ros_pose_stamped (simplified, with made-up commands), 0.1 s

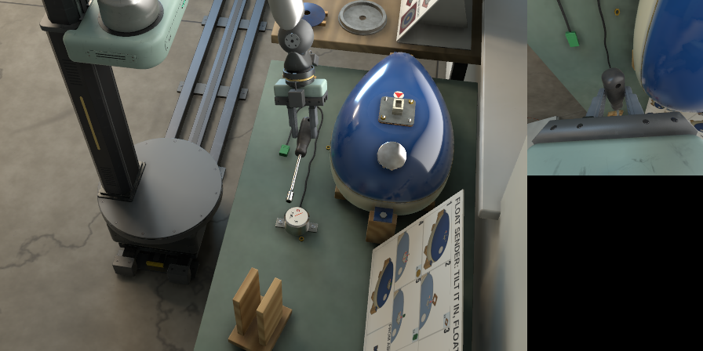R 521 -256 146, 16 -43 -89, 98 -4 20, 33. Camera 680 -1315 1399, -14 59 -80, 98 19 -4
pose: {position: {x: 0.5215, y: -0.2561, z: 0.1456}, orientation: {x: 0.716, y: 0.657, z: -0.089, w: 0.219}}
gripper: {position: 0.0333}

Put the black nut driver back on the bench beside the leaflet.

pose: {position: {x: 0.5378, y: -0.3101, z: 0.1425}, orientation: {x: 0.720, y: 0.648, z: -0.088, w: 0.231}}
gripper: {position: 0.0000}
